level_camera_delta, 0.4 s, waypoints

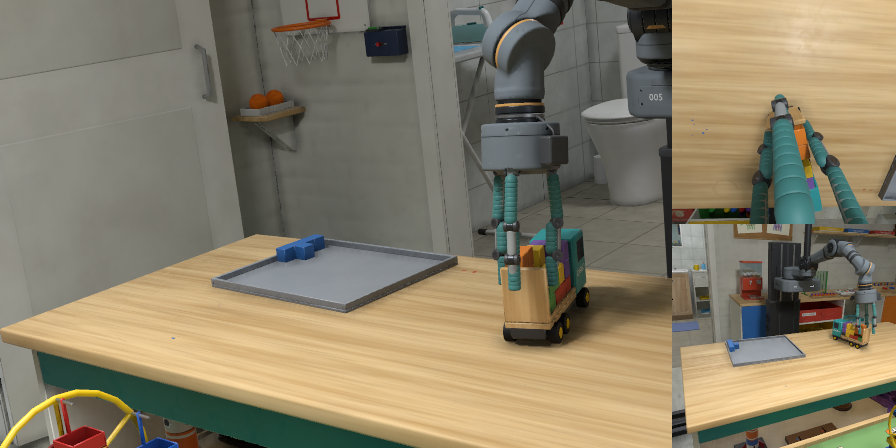R 190 436 1394, -9 98 -18, -99 -10 -6, 57. Base. Camera 533, -3 23 97, 99 12 0

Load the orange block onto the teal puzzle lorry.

R500510500500500500491
